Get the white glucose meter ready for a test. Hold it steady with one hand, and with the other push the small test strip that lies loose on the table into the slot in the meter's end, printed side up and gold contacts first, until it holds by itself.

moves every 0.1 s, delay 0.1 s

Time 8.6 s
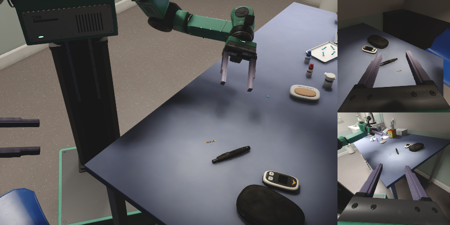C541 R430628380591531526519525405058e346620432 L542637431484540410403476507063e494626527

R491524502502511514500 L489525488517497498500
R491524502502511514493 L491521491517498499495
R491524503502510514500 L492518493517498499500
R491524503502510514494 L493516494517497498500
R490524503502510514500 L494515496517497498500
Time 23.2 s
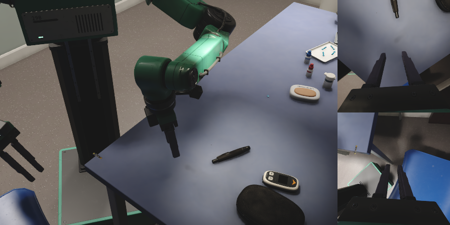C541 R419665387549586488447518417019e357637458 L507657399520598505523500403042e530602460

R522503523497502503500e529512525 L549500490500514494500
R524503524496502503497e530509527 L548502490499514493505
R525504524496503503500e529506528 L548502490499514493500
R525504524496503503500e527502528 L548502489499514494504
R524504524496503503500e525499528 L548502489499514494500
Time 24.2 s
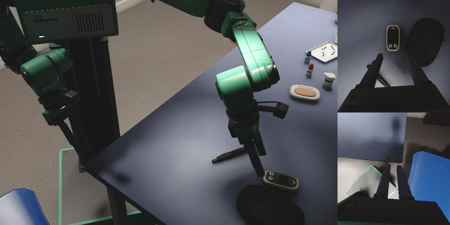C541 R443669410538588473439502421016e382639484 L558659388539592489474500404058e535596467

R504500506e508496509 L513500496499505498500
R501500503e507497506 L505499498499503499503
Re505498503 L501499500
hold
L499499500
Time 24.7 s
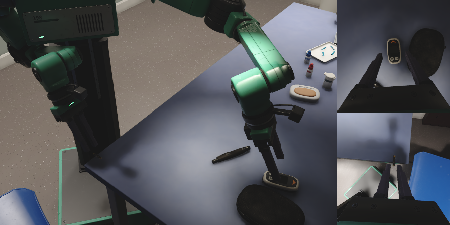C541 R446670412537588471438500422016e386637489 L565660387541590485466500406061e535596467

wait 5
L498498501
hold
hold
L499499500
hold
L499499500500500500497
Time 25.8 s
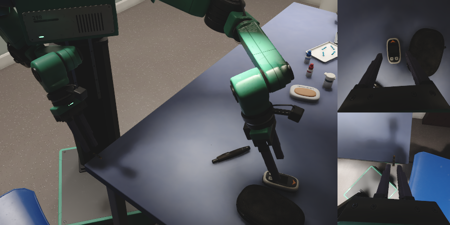C541 R446670412537588471438500422016e386637489 L565660386541590485466500406061e535596467

R500501501 L500502501
R500502501e506498503 L500506501
R500504500500499500500e506498503 L501511500
R501506499 L503515500500500499497
R501507499 L505517499
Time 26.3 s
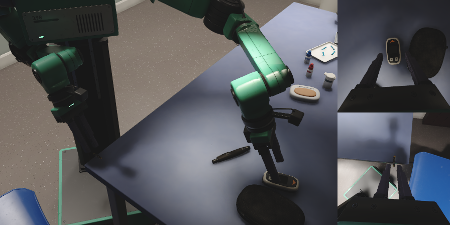C541 R446671412537588471438500421016e387637490 L566663386541590485466500406058e534597466

R500507499 L504517498
R500506500500499500500 L503513499
R500504500 L502509500
R500502500 L502505500
L501502500
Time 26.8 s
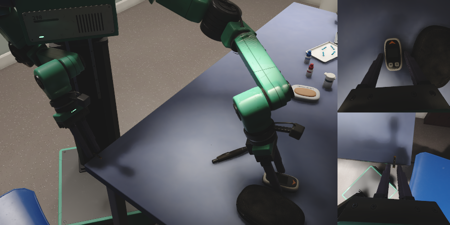C541 R447675411537588472439500420016e387637489 L568672385541590485466500406055e532600463

R499500501
hold
hold
hold
R499499500500500500494 L499499501500500500494
hold
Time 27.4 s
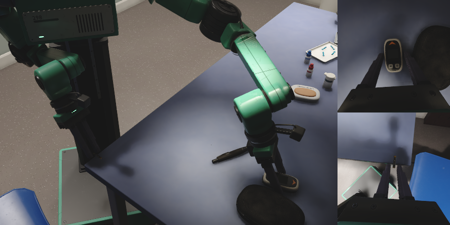C541 R447675411537588472439500420016e387637489 L569672385541590485466500406055e532600463

L499499501500500500494
R499500501500500500497
L499498501500500500494
R499500501500500500497
hold
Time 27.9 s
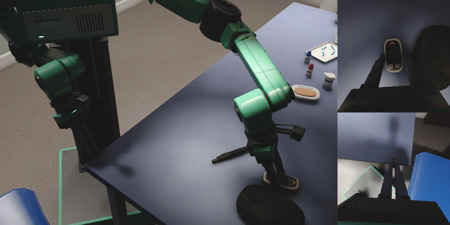C541 R447675411537588472439500420005e387637489 L569672385541590485466500406045e532600463

hold
R499500501500500500504
hold
hold
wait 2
L499494500500501500500
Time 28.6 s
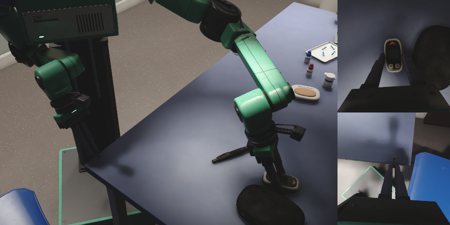C541 R447675411537588472439500420006e387637489 L569672385541590485466500406045e532600463

L498487500
L498479501500502500500
L497473501500503500500
L493473501500506500500
L490476503500509500500
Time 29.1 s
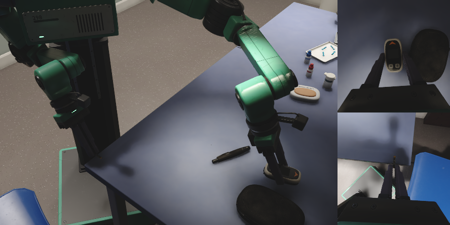C541 R447675411537588472439500420006e387637489 L568663385540590483462500408045e534598466

L485483504500512500500
L480491505500515500500
L476496505500517500500
L474499506500517501500
L473500507500517501500
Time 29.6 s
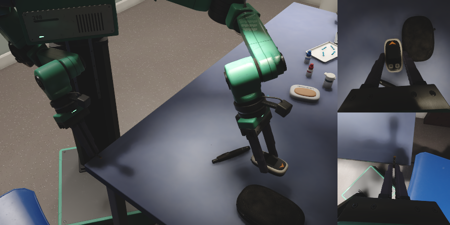C541 R447675411537588472439500420005e387637489 L558657387535590473438500421045e538594474

L473500507500518500500
L473500506500518500500
L473500506501518500500
L474500506501518500500
R499499500 L474500507500518501500
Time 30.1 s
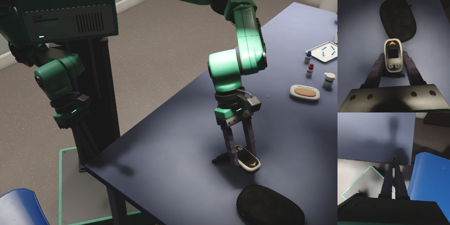C541 R447675411537588472439500420005e387637489 L542658391523590462414501450045e540591484

R500498500 L473500507500518501500
R501496499 L473500508500518500500
R503492497e500503493 L473499507500518500500
R504490496500499499500e499505488 L473499507500518501500
R504491495500495499500 L473500508500517501500
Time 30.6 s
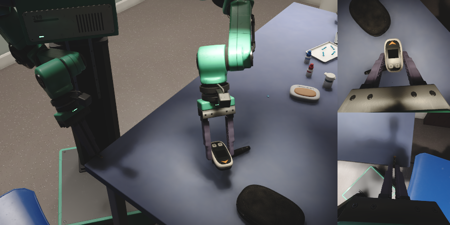C541 R448672410537588472440500420005e388638486 L528658395508590457402500482045e540588488

R505492495500492500500 L473500508500517500500
R505494495500488500500 L473500507500518500500
R504496495500485500500e495507477 L473500508500518500500
R504498495500483499500e492507474 L473500508500518500500
R503499494500482499500 L473500508500518500500
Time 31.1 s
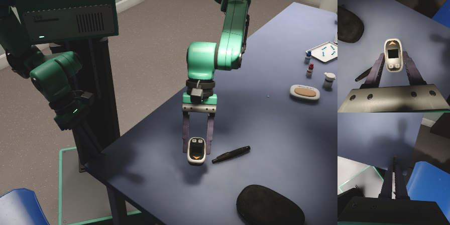C541 R451670407542589480457500409005e388641478 L515658398495590456401500513045e540587490

R503499495500481500500 L473500508500518501500
R503499495500481500500 L473500509500518501500
R503499495500482500500 L473500509500518500500
R503499495500482500500 L473499509500518500500
R503499495500482499500 L473499509500518500500
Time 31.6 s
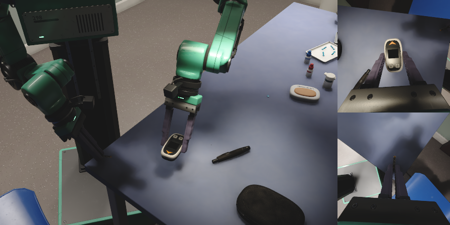C541 R454670404546589498495500400005e388642463 L499659403479590462413500549045e540588490

R503499495500481499500 L473500509500517500500
R502499495500481500500 L474502509500517500500
R502499495500482500500 L474504509500517500500
R502499495500482500500 L475508509500515500500
R502499495500482500500 L476513509501513500500
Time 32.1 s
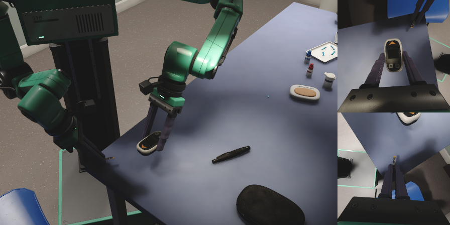C541 R455670401545588513527500404005e389641453 L486661407469590469431501572045e540591487

R502499495499483499500 L479518508501511501500
R502500496500485499500 L482520507500508501500
R503501499500489500500 L486518505499506500500
R504502501499493500500 L491514504499504499500
R504503503499496500500 L494509503500502500500
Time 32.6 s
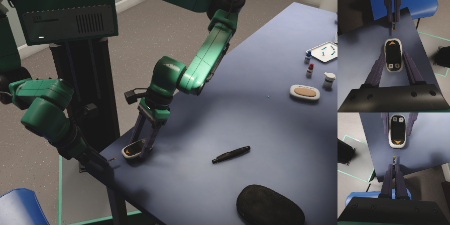C541 R457670399540588525553500415005e391638442 L476671410463590475444500583045e538598483

R504503503500498500500 L497505501
R502502502
R501501501 L499502501
hold
hold
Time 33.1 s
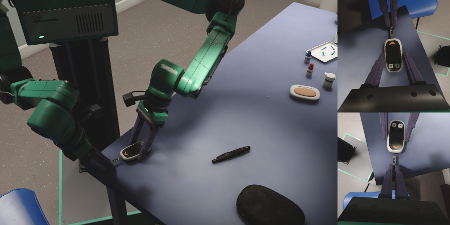C541 R459672400539588526555500417005e392637442 L475672411463590475445500583045e537600482

hold
R500500502e497500499
R502500504
R502500504
R502499503
R502499502
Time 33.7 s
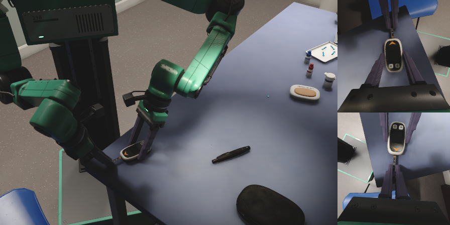C541 R460672401539588526555500416005e392637442 L475672411463590475445500583045e537600482

R501498501
R501498500
R501499499
hold
R500501500
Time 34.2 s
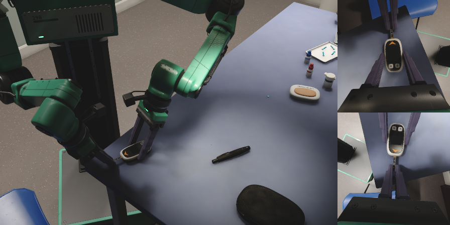C541 R461672401539588526555500417005e392637441 L475672411463590475445500583045e537600482

R499501501
R498500502
R499499501
R501499500
hold
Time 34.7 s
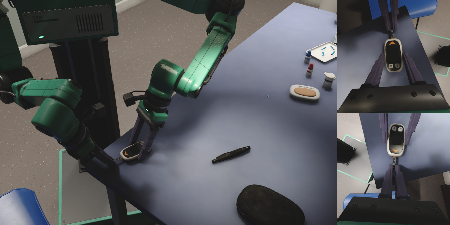C541 R461672401539588526555500416005e392637442 L475672411463590475445500583045e537600482

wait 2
R500499501
R501499502
R502500503
R502500502
R501500502
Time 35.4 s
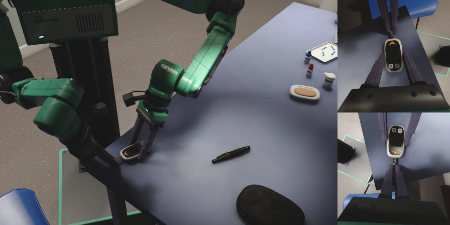C541 R462672402539588526555500416005e393637442 L475672411463590475445500583045e537600482

R501499502
hold
hold
R500500501500500500515
hold
hold
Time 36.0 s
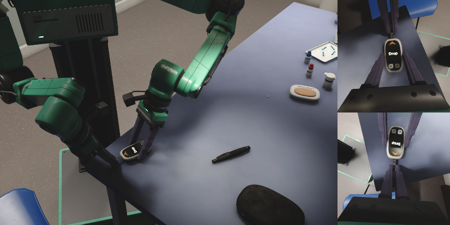C541 R462672402539589525555500416017e393637442 L475672411463590475445500583045e537600482

hold
R499498500 L499502500501500500515
R498496499
R496492497500500500505 L499501501
R493487496e496498494
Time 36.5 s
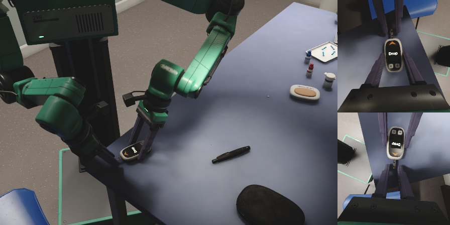C541 R462671402539589525555500416020e393637442 L475672411463590476445500584047e537600482

R490482495500500500505e490496488 L499499500500500500500
R489476495e485494483
R489473494500500499506e484492479 L500496501
R489472494e484490478 L502491502
R490474495501500500503e485488479 L504484504500500500503
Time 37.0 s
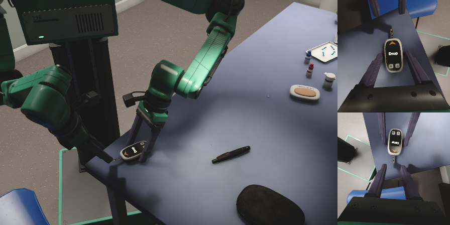C541 R458661399539588525554500416036e387635435 L476672411463590476445500584060e537599482

R492479496e488489482 L507476506
R494485498e490491487 L509470507
R496491499e493494492 L510466508
R498496500e496496495 L509469508
L507475506
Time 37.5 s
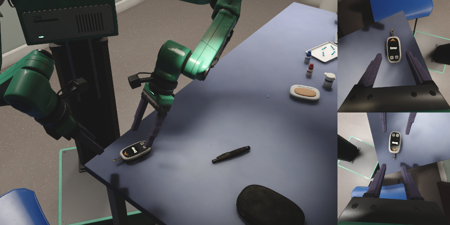C541 R454651397539588526554500416039e381630427 L480659414463590476445500583063e540591488

L504483504
L502490502
hold
L499498501
hold
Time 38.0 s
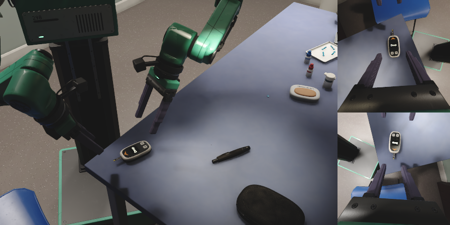C541 R454651397539588526554500416039e380629426 L483651415463590476445500584063e540585492

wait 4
L500500501
hold
L499500501
hold
hold
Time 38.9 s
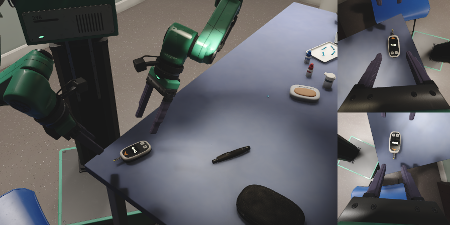C541 R454651397539588526554500416039e380629426 L483651416463590476445500584063e540585492

hold
hold
hold
hold
hold
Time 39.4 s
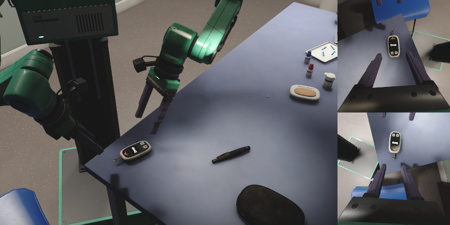C541 R454651397539588526554500416039e380629426 L483651416463590476445500584063e540585492

done
